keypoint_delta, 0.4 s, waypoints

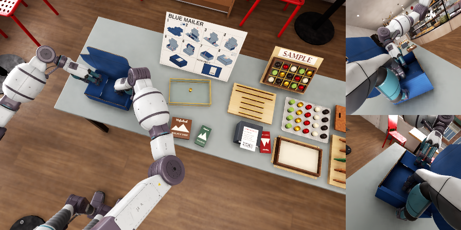R -224 1108 456, 11 99 -5, -94 12 32, 62, tips 22 17 153, 30 100 155, 6 99 154. L -413 1071 512, 33 94 -8, -92 34 21, 37, tips 21 -30 153, 30 -86 154, 6 -88 155. Base. Camera 1936, 2 96 29, 100 -2 0

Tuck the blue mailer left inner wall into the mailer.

R500502500496500501505499498t500500500i500498500m500500500 L499501499505498498496501500t500497500i500500500m500504500 B500500500
